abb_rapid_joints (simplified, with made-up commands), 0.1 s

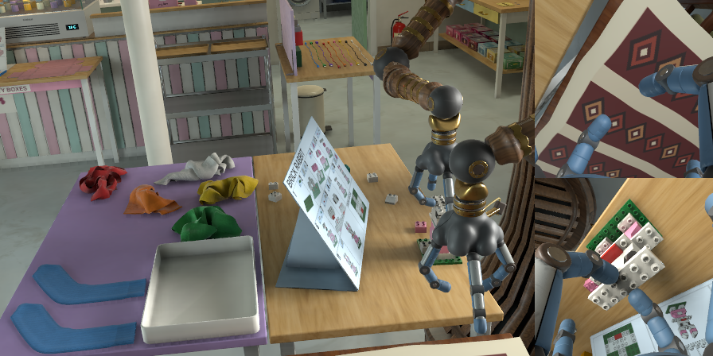R joints -16 50 -82 87 49 -94 104, 374 313 145, 0 0 -100, 100 -10 0, 25, tips 0 -22 163, 118 0 176, -1 23 163, -118 0 176. L joints 96 80 -114 94 77 -67 -6, 451 706 158, 0 0 -100, -99 15 0, 53, tips 0 36 166, 146 0 158, 0 -36 166, -146 0 158. Torso joints 530. Base. Camera 858 1739 909, -2 -91 -41, -99 6 -8
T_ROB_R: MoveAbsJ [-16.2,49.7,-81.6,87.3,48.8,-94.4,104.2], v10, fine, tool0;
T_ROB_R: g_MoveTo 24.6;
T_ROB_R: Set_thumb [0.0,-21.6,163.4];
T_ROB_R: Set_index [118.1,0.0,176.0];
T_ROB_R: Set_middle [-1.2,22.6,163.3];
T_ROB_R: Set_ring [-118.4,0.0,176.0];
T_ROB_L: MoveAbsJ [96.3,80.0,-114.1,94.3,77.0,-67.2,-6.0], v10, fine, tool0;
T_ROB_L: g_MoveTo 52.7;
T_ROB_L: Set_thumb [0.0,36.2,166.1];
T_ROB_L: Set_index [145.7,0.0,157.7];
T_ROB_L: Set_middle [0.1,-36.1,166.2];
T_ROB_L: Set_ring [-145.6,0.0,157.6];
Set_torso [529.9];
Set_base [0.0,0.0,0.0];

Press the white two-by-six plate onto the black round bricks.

T_ROB_R: MoveAbsJ [-16.2,49.7,-81.6,87.1,48.7,-94.3,104.1], v10, fine, tool0;
T_ROB_R: g_MoveTo 137.8;
T_ROB_R: Set_thumb [0.0,-92.8,182.7];
T_ROB_R: Set_index [135.3,0.0,165.7];
T_ROB_R: Set_middle [-0.1,85.0,183.3];
T_ROB_R: Set_ring [-141.5,0.0,160.7];
T_ROB_L: Set_thumb [0.0,36.3,166.1];
T_ROB_L: Set_index [145.9,0.0,158.1];
T_ROB_L: Set_middle [0.1,-36.4,165.7];
T_ROB_L: Set_ring [-146.1,0.0,158.3];
Set_base [-0.1,-0.1,0.0];
